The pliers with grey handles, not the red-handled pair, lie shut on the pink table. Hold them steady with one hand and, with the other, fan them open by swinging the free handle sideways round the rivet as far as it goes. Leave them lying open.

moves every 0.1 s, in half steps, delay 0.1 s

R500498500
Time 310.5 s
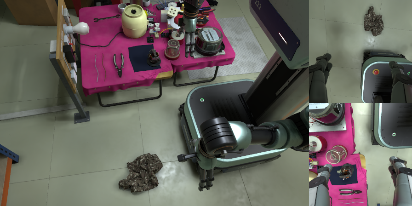C559 R540675439500600500520500402126t500425646i512574647m488574647e597606493 L540675299500600500480500598126t500575645i512426647m488426647e614641315

hold
L500498500
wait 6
R498500499500502500500t500501500i500499500m500499500 Lt500499500i500501500m500501500
R480500503500508500500t500509500i500491500m500491500 Lt500491500i500509500m500509500
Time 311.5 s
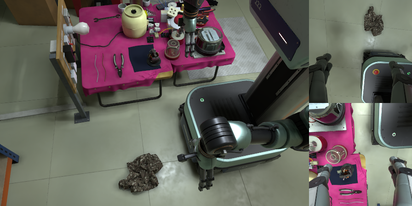C559 R540675439500600500520500402126t500425646i512574647m488574647e597606493 L540675299500600500480500598126t500575645i512426647m488426647e614641315

R457502508500516500500t500512500i500488500m500488500 Lt500488500i500512500m500512500
R432506511500526500500t500511499i500489499m500489499 Lt500489500i500511500m500511500
R418510513499534502500t500508499i500490499m500490499 Lt500492500i500511500m500511500
R412510514499536502500t500506500i500489500m500489500 Lt500494500i500511500m500511500
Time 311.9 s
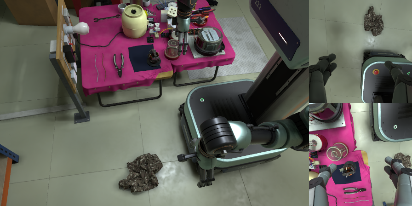C559 R529676441500600499506499400105t500438646i512560647m488560647e590613490 L540675299500600500480500598106t500562646i512439647m488439647e614641315

R412512514497536500500t500506500i500488500m500488500 Lt500494500i500511500m500511500
R416514512498538499500t500506500i500488499m500488499 Lt500494500i500511500m500511500
R419516512500538500500t500507500i500488494m500488494 Lt500493500i500511500m500511500
R423518513500538503500t500508500i500487489m500487489 Lt500492500i500511500m500511500
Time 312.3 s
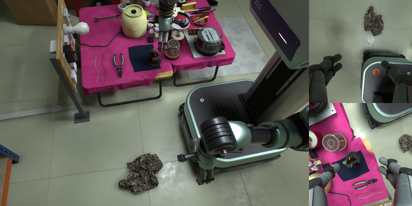C559 R513679444500600498483498402086t500445646i512548646m488548646e583621483 L540675299500600500480500598087t500556646i512451647m488451647e614641315

R429520512500536503500t500509500i500487486m500487486 Lt500492500i500511500m500511500
R432520511499536502500t500509496i500489490m500489490 Lt500491500i500512500m500512500
R433522510499536502500t500509492i500490495m500490495 Lt500491500i500512500m500512500
R437524511500538503500t500509488i500491498m500491498 Lt500491500i500512500m500512500
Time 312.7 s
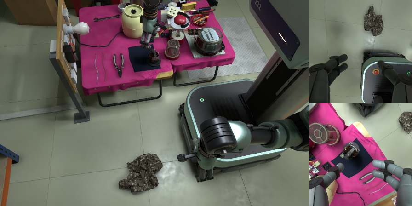C559 R496684447500600497454497411056t500457643i512529632m488529632e570629472 L540675299500600500480500598061t500545646i512466647m488466647e614641315

R440526510500538503500t500512487i500494499m500494499 Lt500489500i500506500m500506500
R446526509500536503500t500510492i500495500m500495500 Lt500488500i500504500m500504500
R448528509500536503500t500508496i500495500m500495500 Lt500488500
R450532507500536503500t500506499 Lt500493498i500507498m500507498
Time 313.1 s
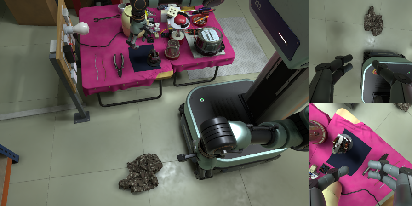C559 R483690449498600497432496427034t500470630i512521631m488521631e562631464 L540675299500600500480500598039t500531646i512475647m488475647e614641315

R455532507499536502500t500505500 Lt500496500i500501500m500501500
R458534506500536503500t500503500i500500499m500500499 Lt500498500
R461536506500536503500t500506498i500497498m500497498
R464538505500536503500t500503500i500499500m500499500 Li500499500m500499500
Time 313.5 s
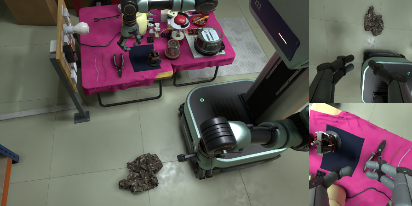C559 R474698450496600497415496447026t500476629i512518630m488518630e554632458 L540675299500600500480500598031t500526646i512477647m488477647e614641315

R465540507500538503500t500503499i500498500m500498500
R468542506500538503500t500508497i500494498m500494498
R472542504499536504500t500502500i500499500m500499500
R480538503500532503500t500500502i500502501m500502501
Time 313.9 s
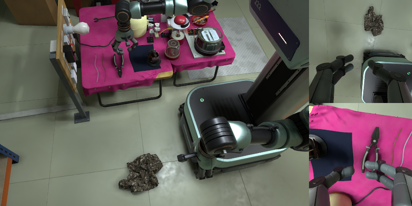C559 R466707451495600498404495472015t500483627i512514629m488514629e546631453 L540675299500600500480500598032t500525646i512476647m488476647e614641315

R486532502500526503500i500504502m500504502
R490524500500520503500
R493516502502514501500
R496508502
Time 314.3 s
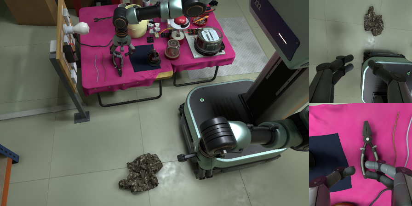C559 R463714452493600499401493489019t500481630i512518631m488518631e542630450 L540675299500600500480500598032t500525646i512476647m488476647e614641315

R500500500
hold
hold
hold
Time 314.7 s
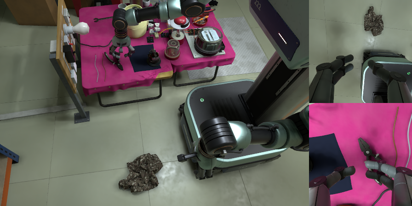C559 R463714452493600500401493491020t500481630i512518631m488518631e542630449 L540675299500600500480500598032t500525646i512476647m488476647e614641315

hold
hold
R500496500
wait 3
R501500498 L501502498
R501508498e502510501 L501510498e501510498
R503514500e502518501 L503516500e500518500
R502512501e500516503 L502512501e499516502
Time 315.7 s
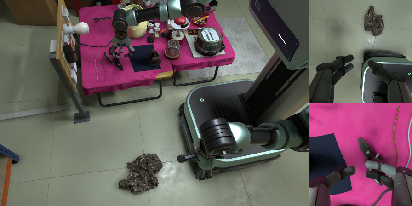C559 R463716452493600500401493491020t500481630i512518631m488518631e542632449 L540678299500600500480500598032t500525646i512476647m488476647e614643315

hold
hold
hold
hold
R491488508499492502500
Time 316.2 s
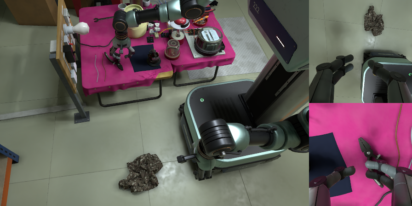C559 R463717452493600500401493491020t500481630i512518631m488518631e542632450 L540678299500600500480500598032t500525646i512476647m488476647e614644315

R481478518499484502500
R473466530500474500500
R472462531500468500500
R473458530500466500500
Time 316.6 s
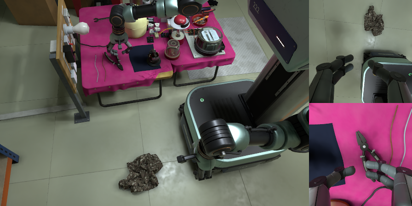C559 R458711457493600498404493474020t500481630i512518631m488518631e538629452 L540678299500600500480500598032t500525646i512476647m488476647e614644315

R477458528500466500500
R483462520500470500500
R489468514500474500500
R494476505500482500500
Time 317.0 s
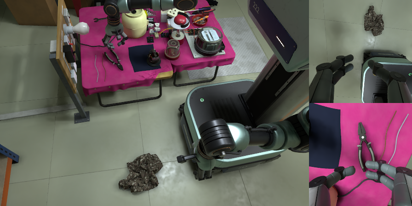C559 R454704462494600497412493453020t500481630i512518631m488518631e534625455 L540678299500600500480500598032t500525646i512476647m488476647e614644315

R496482502500488500500
R499490502500494500500
hold
hold
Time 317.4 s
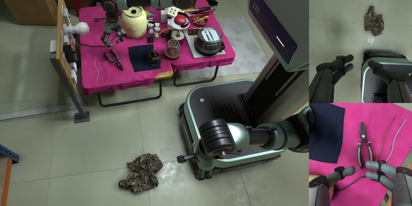C559 R453702462494600496415493448020t500481630i512518631m488518631e534625456 L540678299500600500480500598032t500525646i512476647m488476647e614644315

R502498501500500500500
hold
R501496498 L501498498
hold
R501498498
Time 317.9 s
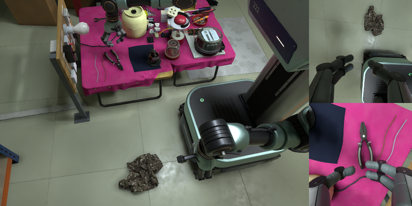C559 R453702462494600496415493448020t500481630i512518631m488518631e534625456 L540678299500600500480500598032t500525646i512476647m488476647e614644315

hold
hold
hold
R500506500e498508499 L503508500e500510500
R500524500e500526500 L503524500e500526500
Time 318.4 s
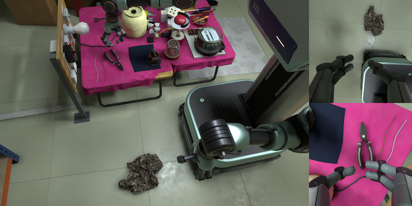C559 R453702462494600496415493448020t500481630i512518631m488518631e534625455 L540678299500600500480500598032t500525646i512476647m488476647e614644315

R503542500e498540499 L502542501e500540500
R501548498e497542498 L500550500e500544500
R500550500e495542496 L500552500e503544500
R500542500e498542499 L501544498e501544498
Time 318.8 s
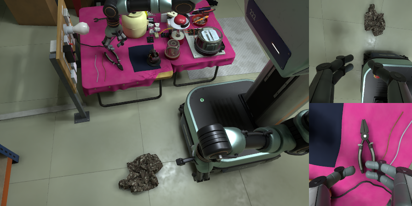C559 R454711462494600496415493448020t500481630i512518631m488518631e533634455 L540687299500600500480500598032t500525646i512476647m488476647e615653315

R503530500e503544502 L503532500e497544498
R500510500e504528505 Le496528499
L500502500
hold
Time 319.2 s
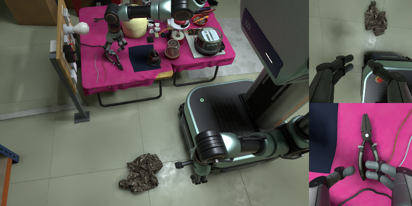C559 R454717462494600496415493448020t500481630i512518631m488518631e534640456 L541693299501600500480500598032t500525646i512476647m488476647e614659314

hold
hold
R501500498
R503504500
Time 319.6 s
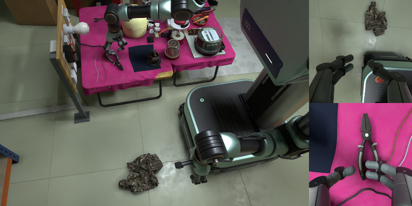C559 R453717462494600496415493448020t500481630i512518631m488518631e534640455 L540693299500600500480500598032t500525646i512476647m488476647e614659315

R502506501
R502508501
R500508500
R500510500500498500500
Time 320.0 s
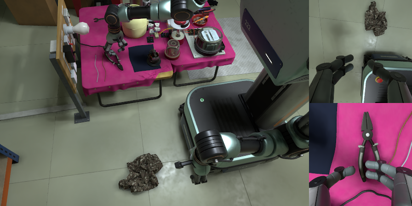C559 R454719462494600496415493448020t500481630i512518631m488518631e533639455 L540693299500600500480500598032t500525646i512476647m488476647e614659315

R499510502
R500510500
R501508498
R501510498
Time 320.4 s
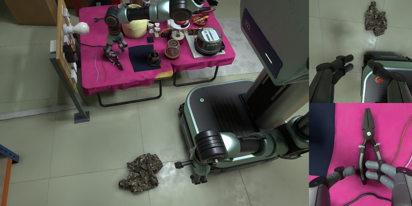C559 R453721463494600496415493448020t500481630i512518631m488518631e532639454 L540693299500600500480500598032t500525646i512476647m488476647e614659315

R500510500
R500510500
R500508500
R501508498
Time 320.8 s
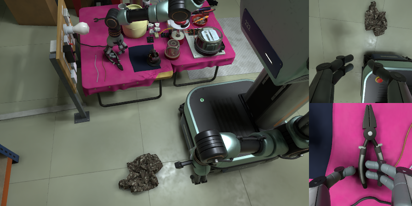C559 R453724462494600496415493448020t500481630i512518631m488518631e530638453 L540693299500600500480500598032t500525646i512476647m488476647e614659315

R502508501
R502510501
R500498500
R503496500
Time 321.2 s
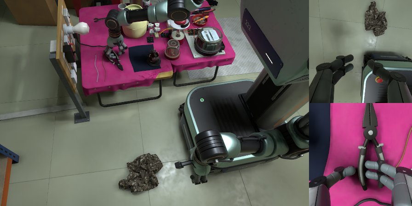C559 R453725463494600496415492448019t500481630i512517630m488518631e530638453 L540693299500600500480500598032t500525646i512476647m488476647e614659315

hold
R503498500i500501501
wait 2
Rt500503500i500498500m500497500
Rt500505500i500495500m500495500
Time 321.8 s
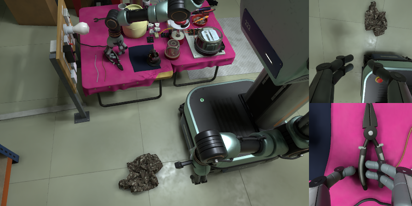C559 R453725463494600496415493448019t500482630i512518631m488517631e530638453 L540693299500600500480500598032t500525646i512476647m488476647e614659315

Rt500505500i500495500m500495500
Rt500504500i500495500m500499500
Rt500503500i500500499m500501500
Rt500500499i500498499m500498499
R502500501t500506495i500492496m500492496
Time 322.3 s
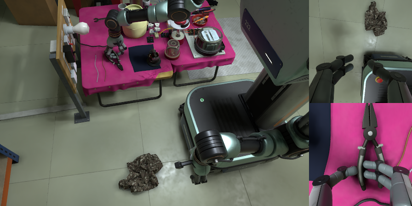C559 R453725462494600496415493448011t500487630i512514631m488515631e530638452 L540693299500600500480500598032t500525646i512476647m488476647e614659315

R502502501t500513490i500487493m500487493
Rt500515488i500485491m500486492
R503502500t500515490i500486492m500487493
Rt500516489i500485491m500486493
R501502498i500485492
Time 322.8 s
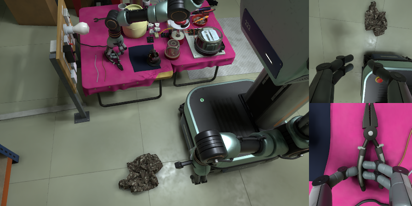C559 R453725463494600496415493448007t500488628i512512630m488511629e530638452 L540693299500600500480500598032t500525646i512476647m488476647e614659315

hold
R503504500
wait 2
R503496500
R503486500
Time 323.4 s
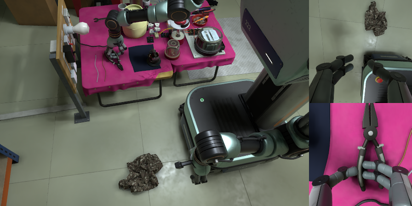C559 R453725462494600496415493448007t500488628i512512630m488511629e530638452 L540693299500600500480500598032t500525646i512476647m488476647e614659315

R500472500499500502500
R500460500498500506500
R500450500497500508500
R501448498495500506500
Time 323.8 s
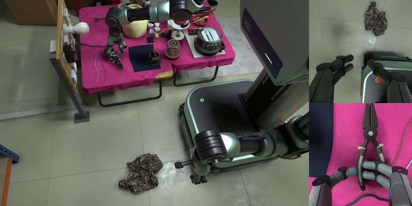C559 R454720463492600495415491448007t500488629i512512631m488511630e535640456 L540693299500600500480500598032t500525646i512476647m488476647e614659315

R500460500
hold
R500494500
hold
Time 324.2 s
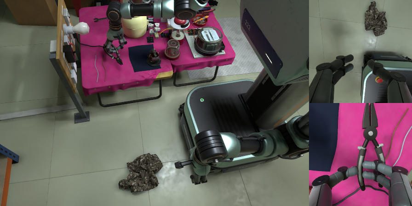C559 R454714463490599494415488448007t500488629i512512631m488511630e537641459 L540693299500600500480500598032t500525646i512476647m488476647e614659315

hold
hold
R502490494500494500500 L481490506505500506500
R504482485499488502500 L458482513512500514500
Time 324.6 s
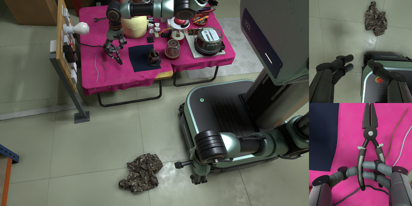C559 R453714462490599494416488447007t500488629i512512631m488511630e537641458 L539692300499600501480499598032t500525646i512476647m488476647e613659314

R506472475499480502500 L433474520518500519500
R507466468499474502500 L416468525523500522500
R506462462499472502500 L410464528525500524500
R505462456497472500500 L407464528528502523500
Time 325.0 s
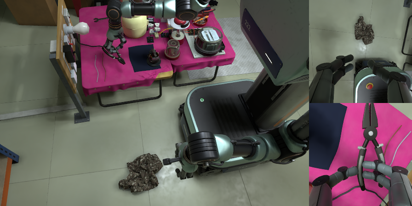C559 R454708456490599491427487433007t500488629i512512631m488511630e539642459 L522686305484597516481481596032t500525646i512476647m488476647e603659309

R507462453497470500500t500516489i500485490 L410466530530502520500
R507460448499468502500 L410466530533502519500
R506458442499468502500 L410466530534504518500
R504458441498468499500 L413468530535504513500
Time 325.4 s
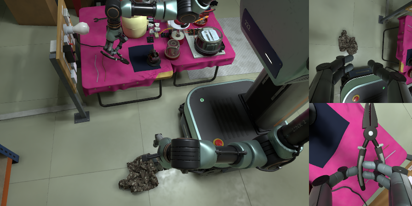C559 R456700445492599488443486419007t500488629i512512630m488511630e540644456 L503679312473589537487458590032t500525646i512476647m488476647e591658303

R503456435498466499500 L416470529536504512500
R504458431497464500500 L419470532537504510500
R505458426499466502500 L425472531537504510500
R503458425500466500500 L430476530537502507500
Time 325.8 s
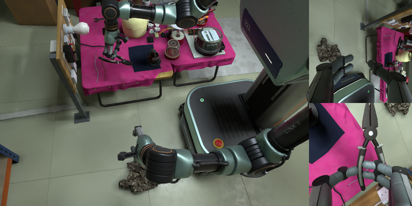C559 R456693433495599486462485409007t500488629i512512630m488511630e538645450 L487674318469576557493439579032t500525646i512476647m488476647e581655300

R503458420500466500500 L434478528536502505500
R504460418498468499500 L441480529536502505500
R503460412498466499500 L443482530536502505500
R502460410500466500500 L449484529538502503500
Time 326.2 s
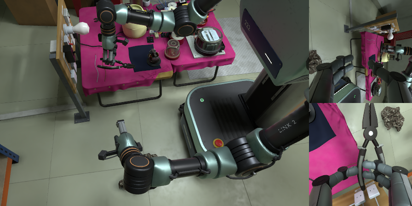C559 R457684414499599485489485402007t500488629i512512630m488511630e534645435 L472669326468555577496418557032t500525646i512476647m488476647e567649298

R501462408500466500500 L455486527536500502500
R500462406498466499500 L460488527536498502500
R500460400498466499500 L464490528536498505500
R501462401500468500500 L470494527536498505500
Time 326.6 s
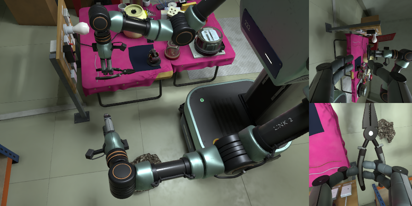C559 R457677394503599485513485402007t500488629i512512630m488511630e530642419 L463666332468532589498406533032t500525646i512476647m488476647e559645299

R501462398499468502500 L475496526534498505500
R501466401497470500500 L479496524531498505500
R500470413498474499500 L486496522528498506500
R499474427500478500500t500515490i500484490 L491498518524500505500
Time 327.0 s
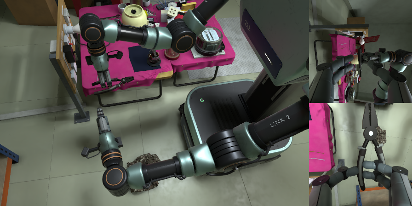C559 R457671374506599486534484407007t500488629i512512630m488511630e527634404 L458665337466509594501401510032t500525646i512476647m488476647e553641300

R501480446500484500500 L495498514516500505500
R500486463499490502500 L498498509510498503500
R502490481 L501498506506498502500
R501494496 L503498502502500501500
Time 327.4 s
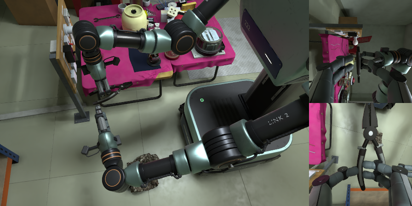C559 R457668365506599486541485410007t500488629i512511631m488511630e526630398 L457665339465500594503400501032t500525646i512476647m488476647e551639301

hold
hold
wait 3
R503498502
hold
